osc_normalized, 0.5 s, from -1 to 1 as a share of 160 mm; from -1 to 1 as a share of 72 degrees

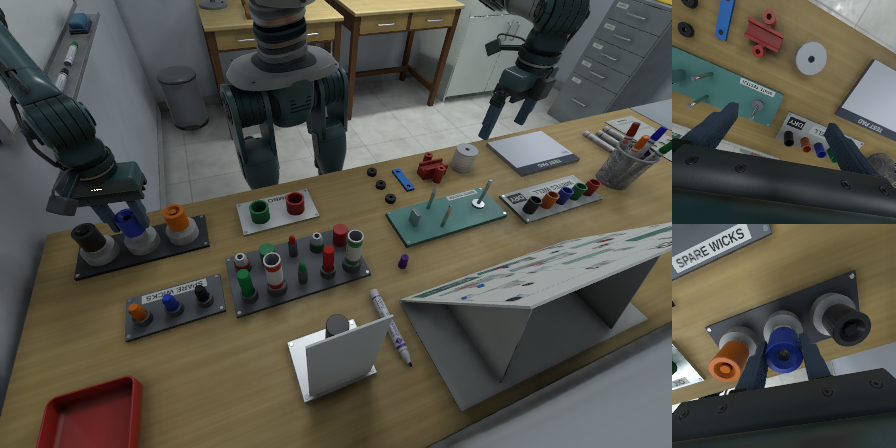R 262 -470 74, -1 0 -100, -31 -95 0, 38. L 480 270 178, 0 0 -100, 0 100 0, 110. Base. Camera 785 -370 531, -53 38 -75, 54 84 4

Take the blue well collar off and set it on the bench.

[0.000, 0.003, 0.058, 0.001, -0.001, -0.051, 1.00, 0.000, 0.000, 0.000, 0.000, 0.000, 0.000, -1.00, 0.000, 0.000, 0.000]
